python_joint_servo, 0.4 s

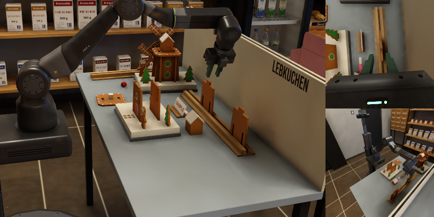R joints 8 58 32 26 94 -97, 744 -63 199, 0 44 -90, 100 -1 0, 30. Torso joints 426. Base. Camera -9 -1570 775, 31 86 -40, 95 -32 4
arm.servo_j([0.147, 1.006, 0.560, 0.450, 1.636, -1.697])
arm.gripper.move(0.030)
torso.move(0.426)
base.move(0.000, 0.000, 0.000)

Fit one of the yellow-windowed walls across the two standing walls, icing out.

arm.servo_j([0.141, 1.022, 0.556, 0.452, 1.618, -1.696])
